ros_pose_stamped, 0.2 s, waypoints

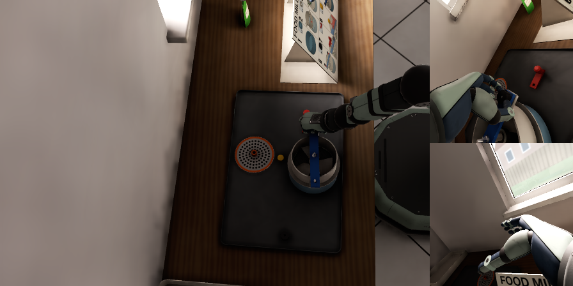R 553 -107 1154, 13 97 -20, 99 -12 8, 81, tips 13 -10 103, 18 89 104, 3 90 105, -11 90 102. L 481 201 916, -1 1 -100, -95 32 1, 11, tips 15 -22 91, 16 -54 92, 6 -38 53, -8 -34 48. Base. Camera 494 952 2463, 16 -40 -90, -99 -11 -13
right_pose: {position: {x: 0.5533, y: -0.1074, z: 1.1544}, orientation: {x: -0.562, y: -0.533, z: -0.494, w: 0.394}}
right_gripper: {position: 0.0806}
right_thumb: {thumb_x: 0.0125, thumb_y: -0.0103, thumb_z: 0.1033}
right_index: {index_x: 0.0178, index_y: 0.0890, index_z: 0.1043}
right_middle: {middle_x: 0.0033, middle_y: 0.0896, middle_z: 0.1053}
right_ring: {ring_x: -0.0106, ring_y: 0.0899, ring_z: 0.1022}
left_pose: {position: {x: 0.4808, y: 0.2011, z: 0.9159}, orientation: {x: 0.585, y: -0.811, z: -0.004, w: 0.001}}
left_gripper: {position: 0.0111}
left_thumb: {thumb_x: 0.0148, thumb_y: -0.0222, thumb_z: 0.0913}
left_index: {index_x: 0.0157, index_y: -0.0540, index_z: 0.0921}
left_middle: {middle_x: 0.0056, middle_y: -0.0378, middle_z: 0.0526}
left_ring: {ring_x: -0.0081, ring_y: -0.0345, ring_z: 0.0476}
base: {forward: 0.0000, left: 0.0000, turn_left: 0.000}

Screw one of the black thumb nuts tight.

right_pose: {position: {x: 0.5535, y: -0.1072, z: 1.1543}, orientation: {x: -0.562, y: -0.533, z: -0.495, w: 0.395}}
left_pose: {position: {x: 0.4825, y: 0.2018, z: 0.9152}, orientation: {x: 0.375, y: -0.927, z: -0.005, w: 0.001}}
left_gripper: {position: 0.0000}
left_thumb: {thumb_x: 0.0163, thumb_y: -0.0392, thumb_z: 0.0822}
left_index: {index_x: 0.0176, index_y: -0.0370, index_z: 0.0825}
left_middle: {middle_x: 0.0056, middle_y: -0.0378, middle_z: 0.0524}
left_ring: {ring_x: -0.0081, ring_y: -0.0355, ring_z: 0.0466}
base: {forward: 0.0000, left: 0.0002, turn_left: 0.000}
